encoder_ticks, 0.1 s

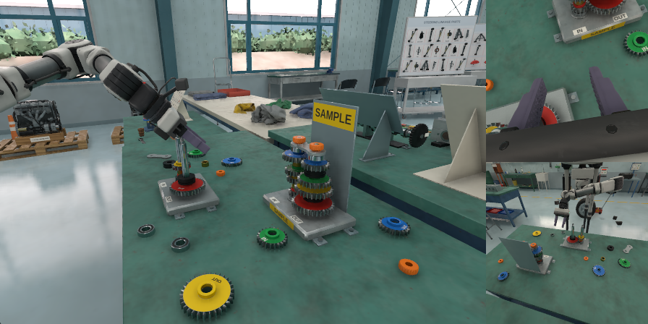R joints -41 106 90 134 124 69 -85, 693 -211 197, 66 -25 -71, -35 -94 1, 52. Torso joints 640. Base. Camera 382 -800 389, 56 75 -35, 79 -61 -3
1582,3255,3077,3575,3461,2830,1076,52,640,0,0,2048

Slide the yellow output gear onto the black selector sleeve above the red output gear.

1703,3235,3116,3566,3506,2907,980,52,640,0,0,2048
